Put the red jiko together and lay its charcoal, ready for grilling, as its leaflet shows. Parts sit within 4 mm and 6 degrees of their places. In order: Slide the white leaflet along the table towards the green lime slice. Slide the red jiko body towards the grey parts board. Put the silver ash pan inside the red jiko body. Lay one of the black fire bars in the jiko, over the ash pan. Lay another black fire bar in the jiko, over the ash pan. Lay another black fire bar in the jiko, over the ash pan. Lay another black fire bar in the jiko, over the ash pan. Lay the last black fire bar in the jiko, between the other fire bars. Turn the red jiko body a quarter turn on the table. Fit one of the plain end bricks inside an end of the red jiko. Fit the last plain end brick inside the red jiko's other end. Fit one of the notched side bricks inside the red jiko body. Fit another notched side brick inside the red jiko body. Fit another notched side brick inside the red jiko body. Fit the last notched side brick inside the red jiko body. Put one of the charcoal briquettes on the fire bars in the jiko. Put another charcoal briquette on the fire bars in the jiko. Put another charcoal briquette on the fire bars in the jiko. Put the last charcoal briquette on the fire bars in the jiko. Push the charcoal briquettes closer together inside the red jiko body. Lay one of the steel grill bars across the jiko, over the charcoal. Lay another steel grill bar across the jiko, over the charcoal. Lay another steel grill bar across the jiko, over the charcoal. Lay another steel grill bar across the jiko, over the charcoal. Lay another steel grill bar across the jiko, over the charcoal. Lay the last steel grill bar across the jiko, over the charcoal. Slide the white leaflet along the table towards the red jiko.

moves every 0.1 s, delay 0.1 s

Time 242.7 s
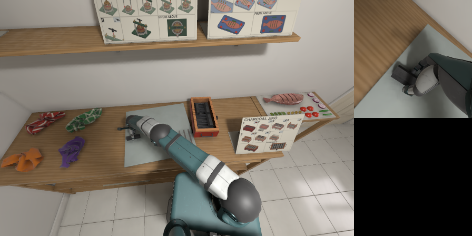C554 R413725370491590457478541589027t515517624i515576625m507544574e483619317 E507555

Rt500506500i500496500
hold
Ri500496500
Rt500504500i500496500
Rt500499500i500496500
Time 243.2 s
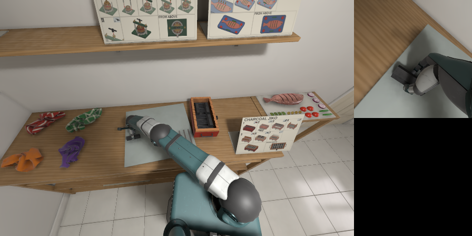C554 R413725370491590457478541589021t515522624i515572625m507544574e483619317 E507555

Ri500496500
Rt501504499m500500499
Rt501511498i501492498m500500497
Rt501516497i502488497
Ri502487497m500500497
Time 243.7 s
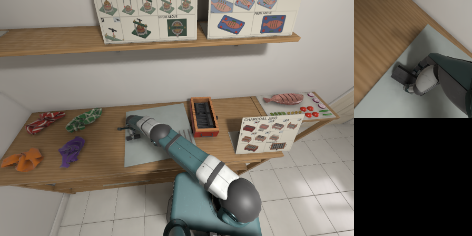C554 R413725370491590457478541589018t515523624i515569625m507544573e483619317 E507555

R501498501t501515497i502486497m500500497
R506492502500502500500m500500497
R514484503499505500500i502486496m500500497
R531481505498510500500m500500497
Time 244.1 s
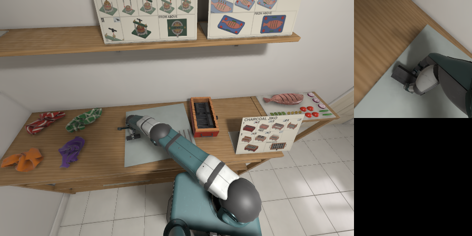C554 R414724370490590457479541589017t515525624i515569625m507544569e483617318 E507555

R547482508497515501500
R559483511497519501500m500500497
R564483512497521501500
R566483512496522501500m500500497
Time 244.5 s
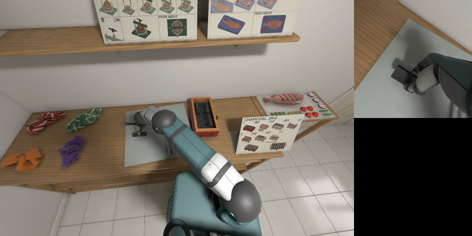C554 R430717373480588457496543590017t515525624i516569625m507544566e488598322 E507555

R566483512496523501500
R566483513496523501500
R566483512496523501500
R566483512496524501500m500501499
